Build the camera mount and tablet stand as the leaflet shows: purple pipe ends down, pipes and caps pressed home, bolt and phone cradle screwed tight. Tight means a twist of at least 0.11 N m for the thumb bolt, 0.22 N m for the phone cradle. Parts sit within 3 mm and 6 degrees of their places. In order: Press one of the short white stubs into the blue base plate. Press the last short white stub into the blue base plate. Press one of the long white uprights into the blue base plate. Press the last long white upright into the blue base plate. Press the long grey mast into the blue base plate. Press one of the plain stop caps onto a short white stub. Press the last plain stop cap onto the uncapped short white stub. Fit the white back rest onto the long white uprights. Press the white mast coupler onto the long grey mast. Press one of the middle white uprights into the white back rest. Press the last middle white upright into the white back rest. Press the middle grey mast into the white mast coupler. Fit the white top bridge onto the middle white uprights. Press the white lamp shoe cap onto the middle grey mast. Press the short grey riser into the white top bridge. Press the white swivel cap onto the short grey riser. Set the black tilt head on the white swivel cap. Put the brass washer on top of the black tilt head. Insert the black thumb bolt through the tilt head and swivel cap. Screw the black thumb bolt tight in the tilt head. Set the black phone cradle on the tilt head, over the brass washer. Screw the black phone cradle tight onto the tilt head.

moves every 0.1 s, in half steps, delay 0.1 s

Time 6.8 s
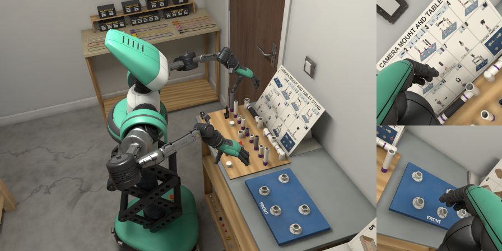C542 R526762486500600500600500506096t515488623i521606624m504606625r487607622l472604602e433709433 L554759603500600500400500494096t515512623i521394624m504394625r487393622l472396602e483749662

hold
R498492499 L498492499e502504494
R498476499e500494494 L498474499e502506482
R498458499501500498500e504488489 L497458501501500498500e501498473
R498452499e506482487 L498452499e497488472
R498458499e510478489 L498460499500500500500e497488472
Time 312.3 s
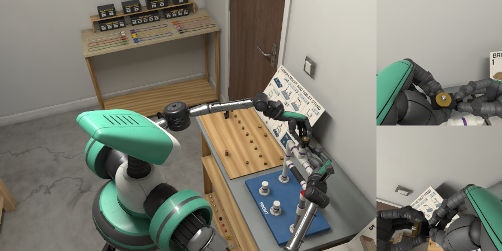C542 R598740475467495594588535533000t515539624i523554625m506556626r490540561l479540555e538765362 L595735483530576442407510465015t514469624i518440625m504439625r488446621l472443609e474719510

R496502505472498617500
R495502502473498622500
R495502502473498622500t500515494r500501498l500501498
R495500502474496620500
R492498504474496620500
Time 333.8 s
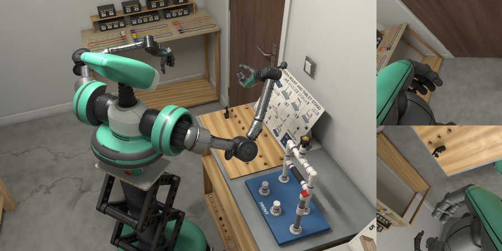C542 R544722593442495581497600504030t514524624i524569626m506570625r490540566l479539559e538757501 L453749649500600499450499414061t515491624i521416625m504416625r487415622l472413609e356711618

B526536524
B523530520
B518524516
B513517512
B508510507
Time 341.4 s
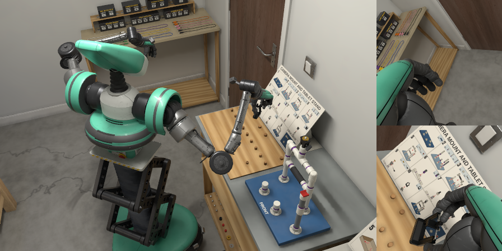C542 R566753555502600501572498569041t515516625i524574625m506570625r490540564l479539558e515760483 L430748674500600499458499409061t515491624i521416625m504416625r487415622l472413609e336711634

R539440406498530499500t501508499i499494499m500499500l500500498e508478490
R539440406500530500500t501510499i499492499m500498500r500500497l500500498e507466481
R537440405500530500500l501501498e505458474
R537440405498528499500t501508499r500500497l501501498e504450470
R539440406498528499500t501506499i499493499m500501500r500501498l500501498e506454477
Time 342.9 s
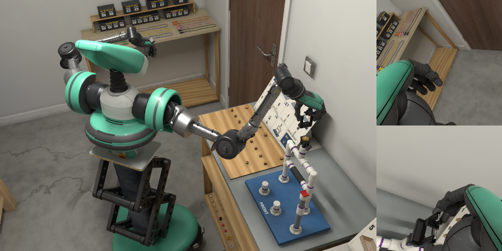C542 R595711484503600501600497499041t515516624i524574626m506570625r490541562l479540556e524733480 L430748674500600499458500409061t515491624i521416625m504416625r487415622l472413609e336711634

Rt501509499i499495499r500500499l500500499
Rr500500498
Rt501506499l500500498
R498500499t501504499m500501500
R496500501i500495499l501500500 B500498501
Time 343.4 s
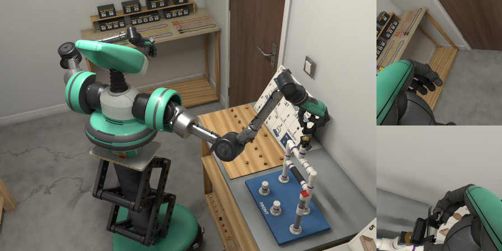C542 R596713481503600500600497496040t515518625i524575626m506569625r490541561l478540555e523734479 L430748674500600499458499409061t515491624i521416625m504416625r487415622l472413609e336711634

R489500501r500500501l501500501 B499495502
R487500502t501507500i499494500m500499500 B499493502
R490502499t501511499i499493499m500497499r500500499l500501499 B499493502
R494500500t501512499i499492499r500500497l500500498 B499495501
Rt501509499i499492499m500499500l500500498
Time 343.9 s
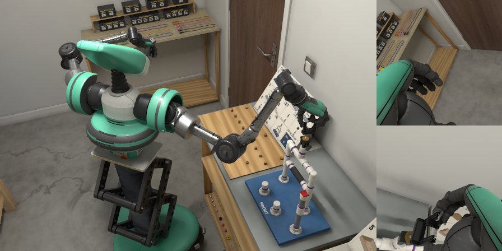C542 R597714481503600500600497496039t515518624i524575626m506568624r490541561l479540555e525735477 L432748672500600499459500409061t515491624i521416625m504416625r487415622l472413609e338711632

Rt501506500i499493499m500501501r499501498l500501498
Rt501504500i499494499m500502501l500501500
Rt501503499r500500501l500500501
Ri499495499m500502500r500499502l500499502
Rt501503499r500499503l501499502
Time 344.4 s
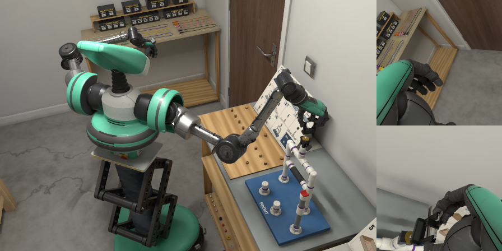C542 R596713481503600499600497496040t515517625i524574626m506569625r490541559l478541554e525735477 L431748672500600499458499409061t515491624i521416625m504416625r487415622l472413609e338711632

Ri500496499r500500503l501499502
Rt501507500i500495500m500499500
Rt501511499i500494499m500497499r500500499l500501500
Rt501512499i499492499r500500497l500501498
R500502500502500501500t501509499i499492499
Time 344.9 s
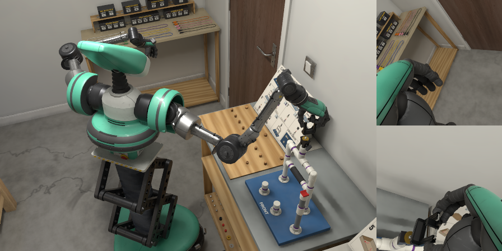C542 R596713481503600499600497496039t515518624i524575626m506568624r490541561l479540556e525735477 L432748672500600499458499409061t515491624i521416625m504416625r487415622l472413609e338711632

R498510499505500504500t501506500i499493499m500501501r500501497l500501498
R494520498509500505500t502504500i499494499r500501499l500500499
R494524498509500505500t502503500m500502501r500500501l500500501
R496524499506500502500i499495499
R498518499t500503499r500499503l501499502
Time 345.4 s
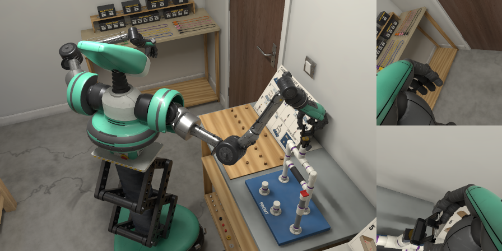C542 R596717481500600504600500496040t516517625i524575626m506569625r490542559l478541554e524737477 L432748672500600499458499409061t515491624i521416625m504416625r487415622l472413609e338711632

R500510500m500501500l501499502
R500506500i500496499r500500503l501499502
R500504500l500500502
R500504500t501507500m500499500r500500501l500500501
R498504499500504500500t501510499i499494499m500498499r500500498l500501499
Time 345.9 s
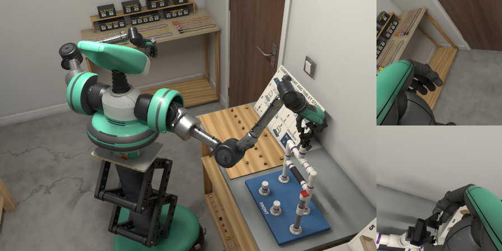C542 R596720481500600505600500496041t515516624i524574625m506570625r490541563l479539557e523739476 L432748672500600499458499409061t515491624i521416625m504416625r487415622l472413609e338711632

R498502499500520500500t501511499i499493499m500497499r500500497l500500498
R496502499502540501500t501509499l501501498
R496502501502556501500t502507499i499493499m501500500r500500497l500501498e496498494
R495502502500564500500t502505499i499494499m500501500r500501498l500501498e485480476
R495502502500566500500t503503500i499495500m500502501r500501499l500500499e474454457
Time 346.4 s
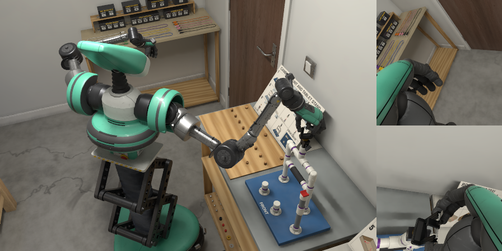C542 R595720481501600506596500472038t514518624i524575626m506568624r490541560l479541555e522740475 L432748672500600499458499409061t515491624i521416625m504416625r487415622l472413609e338711632

R495502502500562500500t502503500r500500501l500499501e470438452
R497502503500544500500r500499502e479450469
R499504502m500501500r500499502l500499502
R502504501502504501500r500500502
Rt501503500l501500502
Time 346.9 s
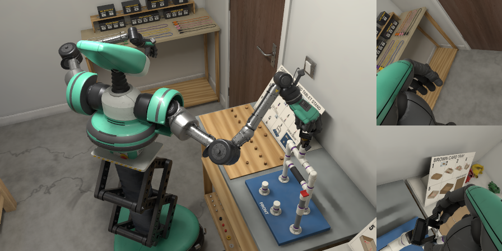C542 R594720482504600504575500434040t515517624i524575626m506570625r490541561l478540555e517729467 L432748672500600499458500409061t515491624i521416625m504416625r487415622l472413609e338711632

Ri500496499r500500502
Rt501503500
Rt501502500i500497500
Rt500501500i500499500r500500499
Rt500499500i500501500
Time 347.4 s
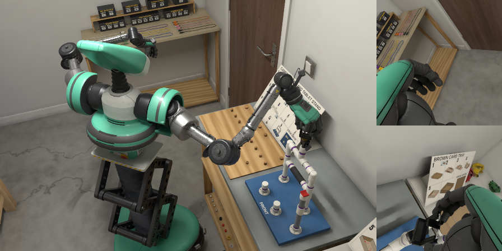C542 R594721482504600505575500434042t514516625i524575626m506570625r491541562l479540557e517730467 L432748672500600499458499409061t515491624i521416625m504416625r487415622l472413609e338711632

Ri499501500m500502500
Rt500498500i499502500m500503500
Rt500497500i500503500m500503500
Rt500494500i500507500m500507500
Rt500493500i500509500m500511500r500500502l500500501
Rt501496500i500506500l500500502
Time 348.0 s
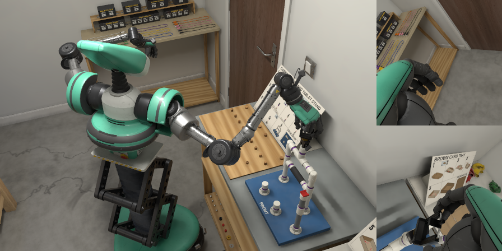C542 R594721482504600505575500434052t514511625i524581626m506576625r491541562l479540557e517730467 L432748672500600499458499409061t515491624i521416625m504416625r487415622l472413609e338711632

hold
R500498500500496500500m500502500r499500502
R499498502498472499500l500499501e499516502
R499498504496444501500t500501500e500536506
R499498504496420501500e507544515
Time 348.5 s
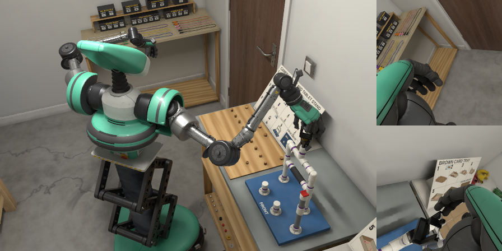C542 R594721482503600504583500444061t515509625i524585626m506584625r490541565l479539560e517731467 L432749672500600499458499409061t515491624i521416625m504416625r487415622l472413609e338711632

R500496506496406501500
R500496506494400500500
R500496506494402500500
R500496506496416501500
R501498504496434501500
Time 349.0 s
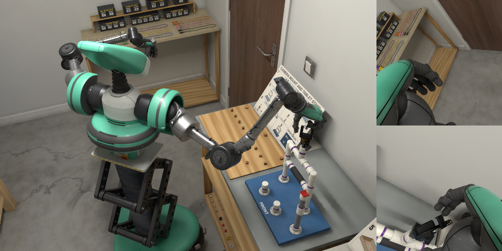C542 R594720484500600501597500524060t515509625i524585626m506584625r490541566l479539560e519737470 L432748672500600499458500409061t515491624i521416625m504416625r487415622l472413609e338711632

R499500502498462499500
hold
R498500499500498500500
R500498500
hold
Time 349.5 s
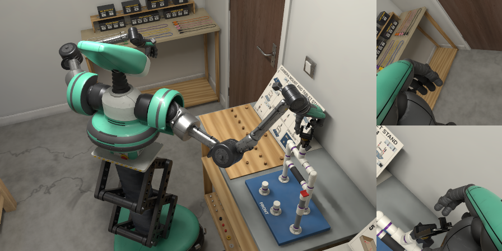C542 R594720484500600500589500546060t515509625i524585626m506584625r490541566l479539560e521735472 L432748672500600499458499409061t515491624i521416625m504416625r487415622l472413609e338711632

Rt500507500i497495499m498492500r501494499l502496500
Rt500517500m497489501
Rm498489501r501495500
Rm499491500r500497502l501499501
hold
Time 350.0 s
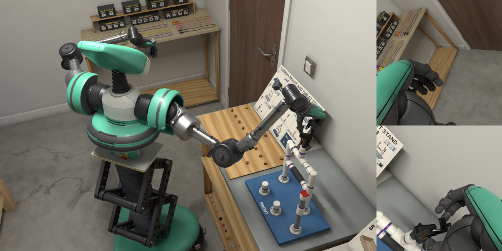C542 R594720484500600500589500546037t515524625i521580625m504573626r491534566l480535560e521735472 L432748672500600499458499409061t515491624i521416625m504416625r487415622l472413609e338711632

Rm500497499
Rl501500500
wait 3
R500488500
R500476500
R497464501501500496500
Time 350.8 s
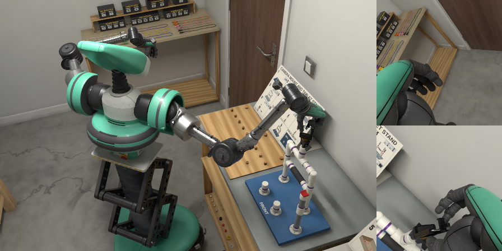C542 R594718484500600500589500546033t515526625i521580625m504569625r491533567l480534561e522733473 L432748672500600499458500409061t515491624i521416625m504416625r487415622l472413609e338711632

R496456499503500491500e509482505
R496442499505500480500e505486504
R496432499507500473500e509492510
R494428500508500471500e513496517
R494442498507500473500e512500515
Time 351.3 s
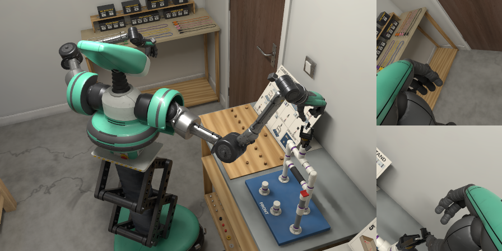C542 R594704484515599504588485545033t515526625i521580625m504569625r491533567l480534561e524731474 L432748672500600499458500409061t515491624i521416625m504416625r487415622l472413609e338711632

R498462499504500482500
hold
R500498500
hold
hold
R499500502
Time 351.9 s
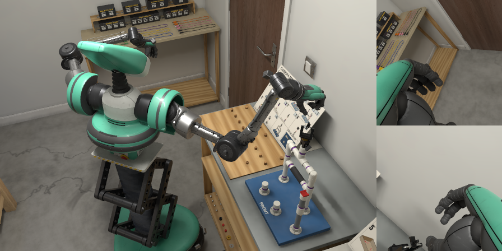C542 R594698484525597507586475545033t515526625i521580625m504569625r491533567l480534561e525730476 L432748672500600499458499409061t515491624i521416625m504416625r487415622l472413609e338711632

R502502507502498501500
R506504515501496503500
R509504524501494503500
R512504534501494503500e510498514
R515506541502492505500e514500522
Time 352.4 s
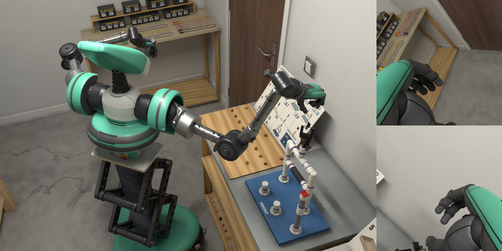C542 R595699488523597508585476547033t515526625i521580625m504569625r491533567l480534561e526730477 L432748672500600499458500409061t515491624i521416625m504416625r487415622l472413609e338711632

R517506550502490505500e516496522
R517506556502488507500e514494522
R516502563502488507500e515490524
R515498567502488507500e514488526
R512496570501488504500e514484526
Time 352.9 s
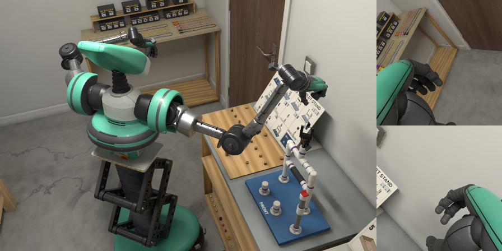C542 R599700504516598512581480556033t515526625i521580625m504569625r491533567l480534561e530728484 L432748672500600499458499409061t515491624i521416625m504416625r487415622l472413609e338712632

R511492573501488504500
R508490575500488506500
R505486572498488506500
R502482568499490504500
R499478563499492504500
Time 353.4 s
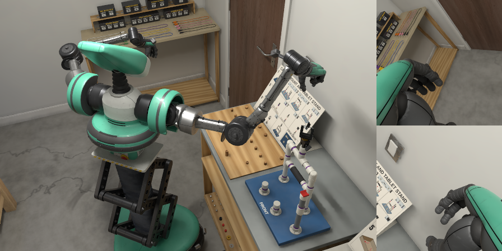C542 R601697521510599512576484563033t515526625i521580625m504569625r491533567l480534561e533723489 L432748672500600499458500409061t515491624i521416625m504416625r487415622l472413609e338712632

R498474554496496505500
R498472544e505464523
R497472533495502502500e500464517
R495470520495504502500e498462512
R496470505497508503500e487454489
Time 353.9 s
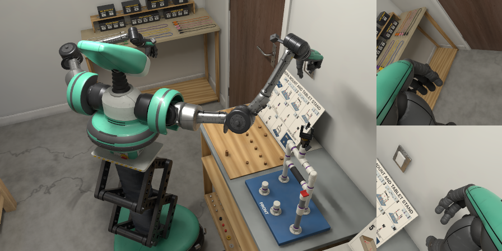C542 R600691533507599508575490565033t515526625i521580625m504569625r491533567l480534561e535714495 L432748672500600499458500409061t515491624i521416625m504416625r487415622l472413609e338711632

R498470493497510501500e482452479
R495464490492508497500e477448475
R488460485489504494500e472446471
R484466484488500492500e473458474
R487476483488498492500e475468474
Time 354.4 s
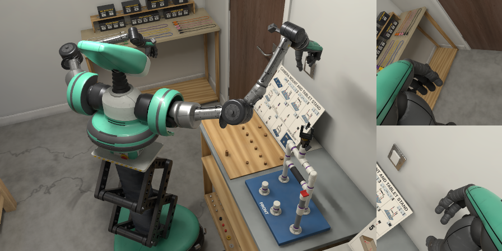C542 R598683531509600502577492563033t515526625i521580625m504569625r491533567l480534561e531702491 L432748672500600499458499409061t515491624i521416625m504416625r487415622l472413609e338711632

R491482471490500492500e471472469
R495490460491504495500e469476466
R494498449492506497500e469480466
R496502444496506501500e468484464
R496510437497508503500e468490464
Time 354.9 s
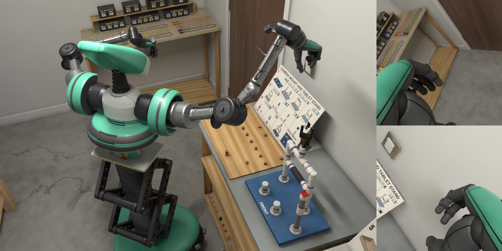C542 R597680522514599494579493561033t515526625i521580625m504569625r491533567l480534561e524695484 L432748672500600499458499409061t515491624i521416625m504416625r487415622l472413609e338711632

R498516432499510504500e467494461
R499524430501510504500e466500463
R499524430502510505500e467500466
R496528431504510508500e471504469
R495530435504510508500e472506469
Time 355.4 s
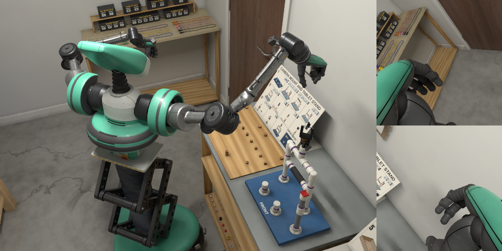C542 R596685504509599493584496555033t515526625i521580625m504569625r491533567l480534561e515694474 L432748672500600499458499409061t515491624i521416625m504416625r487415622l472413609e338712632

R496534439504510508500e474508472
R496532444504508506500e477510475
R496530450504508506500e480510478
R495528458504506506500e483510481
R495524465504506506500e484508484
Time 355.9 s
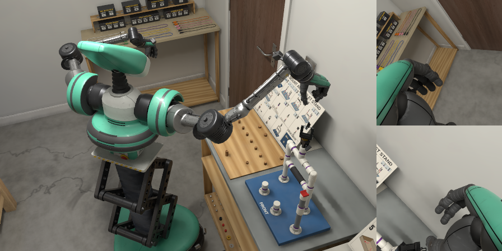C542 R595693489503600497588499548033t515526625i521580625m504569625r491533567l480534561e509696467 L432748672500600499458499409061t515491624i521416625m504416625r487415622l472413609e338711632

R495520473e487506487
R496514482503502503500
R498508489501502503500
hold
hold
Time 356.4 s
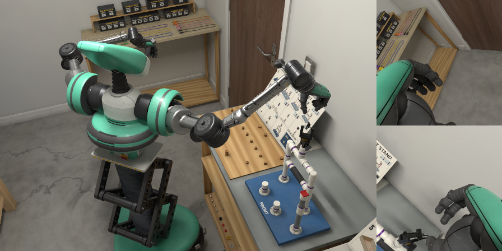C542 R594698484500600500589500545033t515526625i521580625m504569625r491533567l480534561e507698464 L432748672500600499458499409061t515491624i521416625m504416625r487415622l472413609e338711632

hold
R500532500500494500500
R501564498500490500500
R501576496501490498500
R501566496500494500500
R500554500500500500500
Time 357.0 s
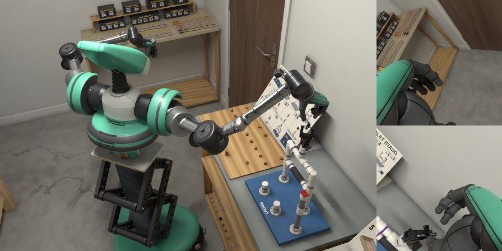C542 R594710484501600500586500550033t515526625i521580625m504569625r491533567l480534561e504707459 L432748672500600499458499409061t515491624i521416625m504416625r487415622l472413609e338711632

R497542501500506500500
R497534501500508500500e481510487
R500528500
R501516498500502500500
hold
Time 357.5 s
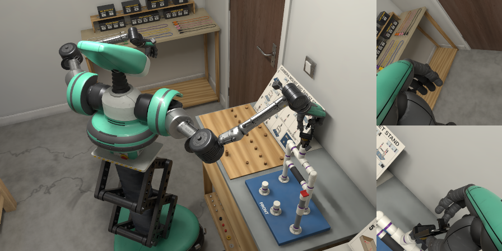C542 R594719484500600500588500547033t515526625i521580625m504569625r491533567l480534561e501710457 L432748672500600499458499409061t515491624i521416625m504416625r487415622l472413609e338711632

hold
hold
R501498503502548501500
R503500503502596501500e477472494
R502498505500614500500
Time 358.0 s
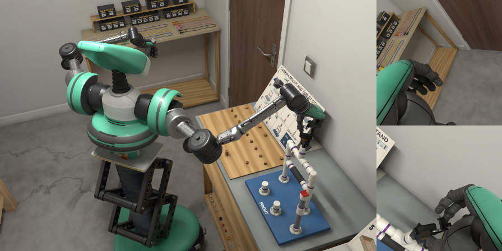C542 R594720484499600500596501527033t515526625i521580625m504569625r491533567l480534561e500709456 L432748672500600499458499409061t515491624i521416625m504416625r487415622l472413609e338711632

R502498505501612498500
R504500506500614500500
R505500504500618500500t501501499m501499500
R506500502500620500500t502501499m501498501
R506500500500620500500t502502499e571458575
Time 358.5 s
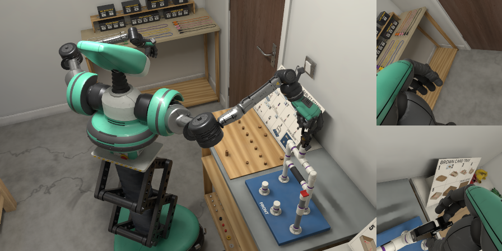C542 R595720484500600501565501424034t515526624i521580625m505569626r491533567l480534561e505693465 L432748672500600499458500409061t515491624i521416625m504416625r487415622l472413609e338711632

R506502500499610502500t503502499m500497500
R504502501499596502500
R503504499499586502500e552482575
R501504498499578502500e537462583
R501502498499572502500e530458591
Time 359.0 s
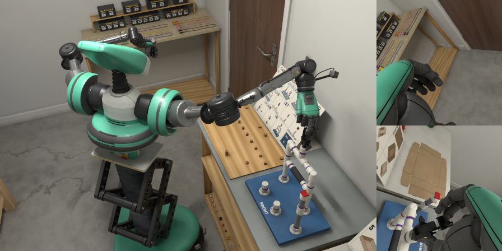C542 R596720484500600500492500400032t517527623i521580625m505568626r491533567l480534561e518689480 L432748672500600499458500409061t515491624i521416625m504416625r487415622l472413609e338711632

R499500497499568502500e532470598
R501500498500556500500e530486591
R504500501501530498500
hold
hold
